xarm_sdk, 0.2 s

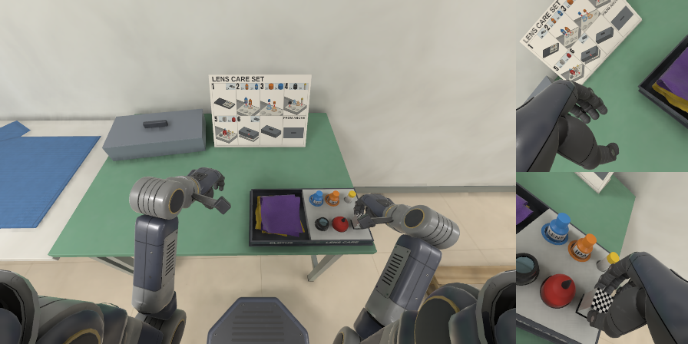R 385 -323 915, 1 0 -100, 100 0 1, 27, tips 15 24 124, 21 66 126, 4 67 125, -13 60 122, -28 62 109. L 412 123 1003, 9 -2 -100, -96 26 -9, 44, tips 15 -17 124, 21 -76 125, 4 -77 125, -12 -77 122, -28 -79 109. Base. Head 0 52. Camera 108 -1 1498, 62 0 -78, 0 -100 0
right.set_servo_cartesian([384.5, -323.4, 914.9, 179.4, -0.1, 89.8])
right.set_gripper_position(241)
right.move_thumb(14.8, 24.1, 124.5)
right.move_index(20.6, 65.9, 125.9)
right.move_middle(3.9, 66.8, 125.2)
right.move_ring(-12.6, 59.7, 122.0)
right.move_little(-27.5, 61.6, 108.8)
left.set_servo_cartesian([412.1, 122.7, 1002.8, -174.8, 0.0, -104.9])
left.set_gripper_position(390)
left.move_thumb(15.0, -17.3, 124.2)
left.move_index(20.9, -76.1, 125.4)
left.move_middle(3.7, -76.5, 125.0)
left.move_ring(-12.3, -77.3, 122.0)
left.move_little(-27.9, -79.3, 109.2)
base.move(0.0, 0.0, 0.0)
head.move(0.0, 51.6)

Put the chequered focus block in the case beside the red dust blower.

right.set_servo_cartesian([384.5, -323.7, 913.3, 179.4, -0.1, 89.8])
right.set_gripper_position(113)
right.move_thumb(17.8, 39.1, 120.5)
right.move_index(20.2, 55.1, 123.1)
right.move_middle(4.1, 62.8, 124.1)
right.move_ring(-12.6, 60.4, 122.0)
left.set_servo_cartesian([411.9, 122.8, 1002.9, -174.9, 0.0, -104.9])
left.set_gripper_position(396)
left.move_thumb(15.0, -17.0, 124.2)
left.move_index(21.0, -76.5, 125.7)
left.move_middle(3.6, -76.5, 125.1)
left.move_ring(-12.3, -77.1, 121.9)
left.move_little(-27.9, -79.2, 109.2)
base.move(0.2, -0.1, 0.0)
head.move(0.1, 51.5)
